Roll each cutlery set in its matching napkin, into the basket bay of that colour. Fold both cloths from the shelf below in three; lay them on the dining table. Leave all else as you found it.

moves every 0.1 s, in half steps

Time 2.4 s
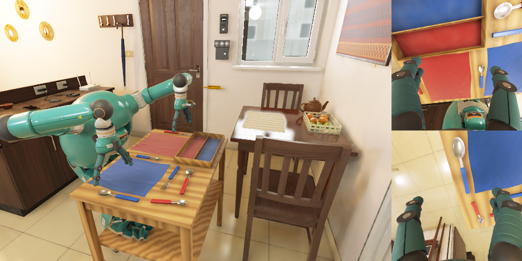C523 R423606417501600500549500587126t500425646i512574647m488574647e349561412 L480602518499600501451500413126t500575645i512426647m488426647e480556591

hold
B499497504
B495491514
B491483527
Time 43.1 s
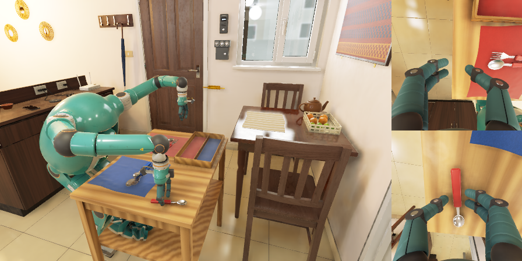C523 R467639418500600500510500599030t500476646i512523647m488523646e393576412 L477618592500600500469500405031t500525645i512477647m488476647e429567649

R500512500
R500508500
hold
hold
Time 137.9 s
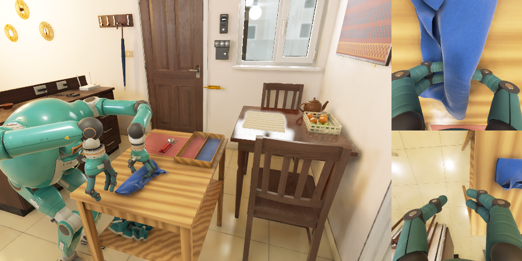C523 R419615399500600500531500595035t500473646i512525646m488525646e348564378 L434647464500600500406500534034t500526630i512475631m488475631e424585538

L500490500
L500486500
L500486500
L500486500
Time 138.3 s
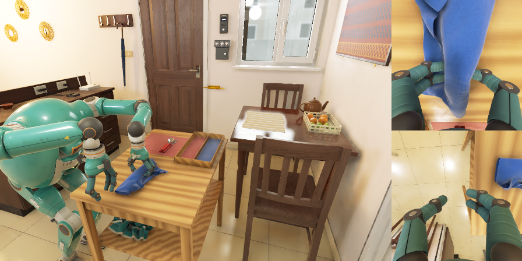C523 R419615399500600500531500595035t500473646i512525646m488525646e348564378 L434644464500600500406500534034t500526630i512475631m488475631e424583538

L500484500
L500484500
L500486500
L500486500
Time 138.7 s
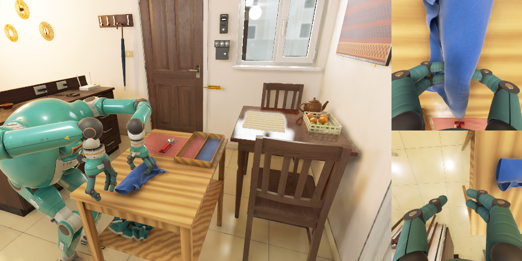C523 R419615399500600500531500595035t500473646i512525646m488525646e348564378 L434641464500600500406500534034t500526630i512475631m488475631e424582538

L500486500
L500486500
L500486500
L500490500
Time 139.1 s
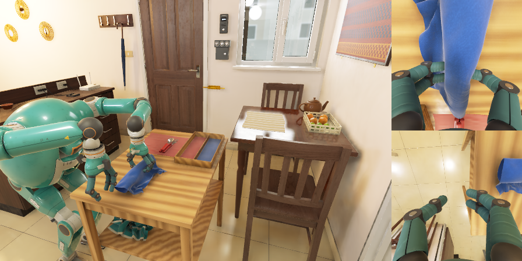C523 R419615399500600500531500595035t500473646i512525646m488525646e348564378 L434638464500600500406500534034t500526630i512475631m488475631e424580538

hold
hold
hold
L502496500
L502488500
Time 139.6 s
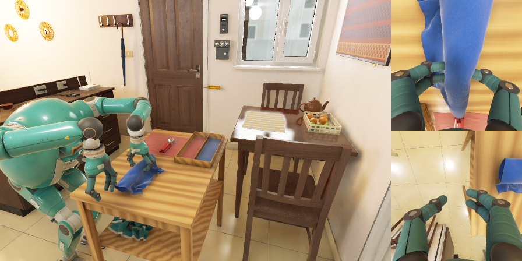C523 R419615399500600500531500595035t500473646i512525646m488525646e348564378 L434637464500600500406500534034t500526630i512475631m488475631e424580538

L502478502500500498500
L502468504
L507460508500500498500
L511458511500498496500
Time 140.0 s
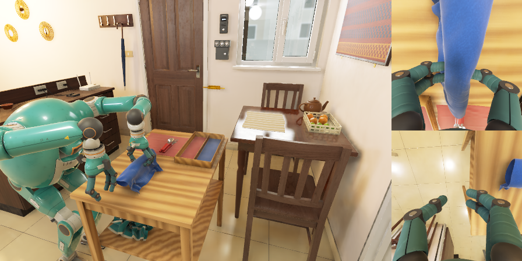C523 R419615399500600500531500595035t500473646i512525646m488525646e348564378 L435630466501600500406501534034t500526630i512475631m488475631e423577539

L513462517498498496500
L516466523498498496500
L520470530500498496500
L523476532500500496500
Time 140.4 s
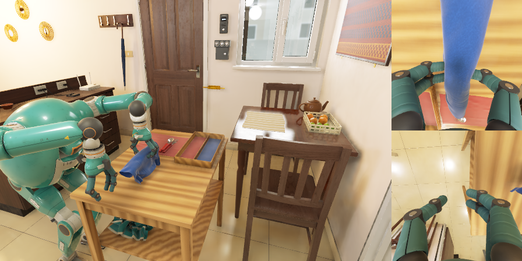C523 R419615399500600500531500595035t500473646i512525646m488525646e348564378 L439623471504600499406504532034t500526630i512475631m488475631e424573544

L523480534500500496500
L525482536500498496500
L525484536498498496500
L523486536498498496500
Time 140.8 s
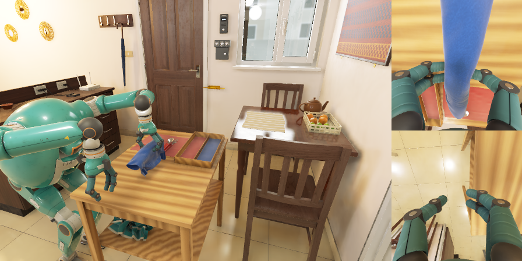C523 R419615399500600500531500595035t500473646i512525646m488525646e348564378 L445619479507600498405507532034t500526630i512475631m488475631e424571552

L523490536
L525492538500498496500
L525494538
L525496538500498496500
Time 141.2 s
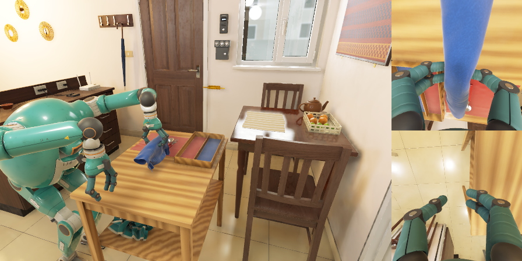C523 R419615399500600500531500595035t500473646i512525646m488525646e348564378 L450618487509600497405509530034t500526630i512475631m488475631e424571559

L525496538
L525496540498498496500
L523496540
L523498538500498498500
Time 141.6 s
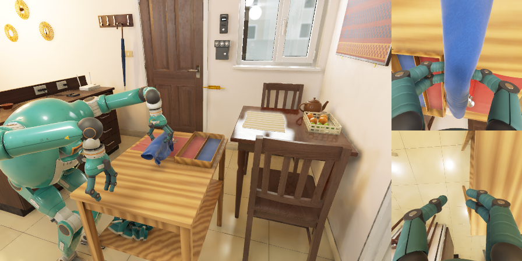C523 R419615399500600500531500595035t500473646i512525646m488525646e348564378 L456617497511599496405512529034t500526630i512475631m488475631e424571567

L523498538500498498500
L523498538500498496500e493496535
L521498534e494494527
L518496531498498498500e494494525
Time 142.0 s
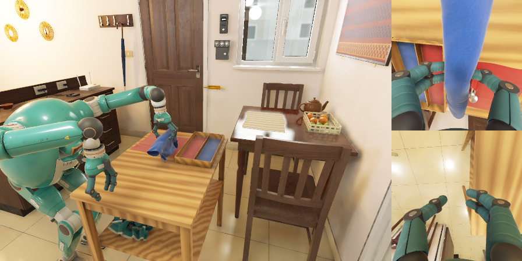C523 R419615399500600500531500595035t500473646i512525646m488525646e348564378 L460617504513599496405514528034t500526630i512475631m488475631e423570573

L514498521e495498518
L507500511
L504500506
hold
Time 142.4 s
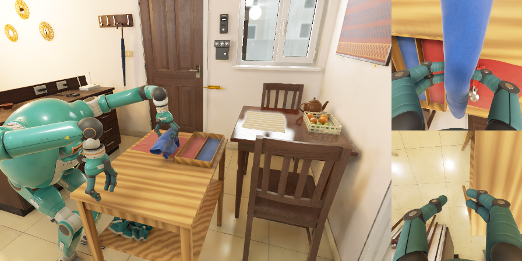C523 R419615399500600500531500595035t500473646i512525646m488525646e348564378 L462617507513599496405514527034t500526630i512475631m488475631e422570576

hold
hold
hold
hold
hold
